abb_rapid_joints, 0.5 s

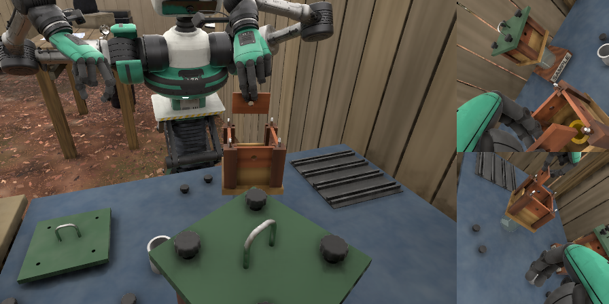R joints 132 89 -89 121 115 -79 -23, 405 -282 294, 13 -7 -99, 54 84 1, 44, tips 15 17 125, 23 76 126, 7 76 125, -10 40 66, -22 39 60. L joints 125 35 -87 104 78 -86 48, 527 62 300, 7 20 -98, -95 30 -1, 4, tips 15 -36 125, 24 -55 125, 6 -53 125, -10 -43 56, -22 -41 51. Torso joints 199. Base. Camera 1098 -172 513, -82 26 -51, 30 95 0
T_ROB_R: MoveAbsJ [132.3,89.4,-89.3,121.5,115.1,-79.4,-22.5], vmax, fine, tool0;
T_ROB_R: g_MoveTo 44.2;
T_ROB_R: Set_thumb [14.9,17.0,124.7];
T_ROB_R: Set_index [23.5,76.2,125.7];
T_ROB_R: Set_middle [6.6,76.3,125.3];
T_ROB_R: Set_ring [-9.7,40.3,66.2];
T_ROB_R: Set_little [-21.6,39.3,59.5];
T_ROB_L: MoveAbsJ [125.0,35.1,-87.4,104.3,77.7,-86.2,48.4], vmax, fine, tool0;
T_ROB_L: g_MoveTo 3.6;
T_ROB_L: Set_thumb [15.3,-35.5,124.6];
T_ROB_L: Set_index [23.8,-54.8,124.9];
T_ROB_L: Set_middle [6.2,-53.4,125.5];
T_ROB_L: Set_ring [-9.9,-42.9,55.9];
T_ROB_L: Set_little [-21.7,-41.4,51.1];
Set_torso [198.6];
Set_base [0.0,0.0,0.0];

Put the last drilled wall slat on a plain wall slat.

T_ROB_R: g_MoveTo 43.8;
T_ROB_R: Set_index [23.5,76.3,125.7];
T_ROB_R: Set_ring [-9.8,40.3,65.9];
T_ROB_R: Set_little [-21.5,39.0,59.1];
T_ROB_L: MoveAbsJ [124.1,34.2,-88.0,103.3,77.9,-86.1,45.3], vmax, fine, tool0;
T_ROB_L: g_MoveTo 0.0;
T_ROB_L: Set_thumb [15.4,-46.9,121.2];
T_ROB_L: Set_index [22.9,-49.4,123.5];
T_ROB_L: Set_middle [5.6,-45.8,121.6];
T_ROB_L: Set_ring [-10.0,-43.1,55.5];
T_ROB_L: Set_little [-21.0,-41.0,51.1];
Set_base [-0.1,0.0,0.0];
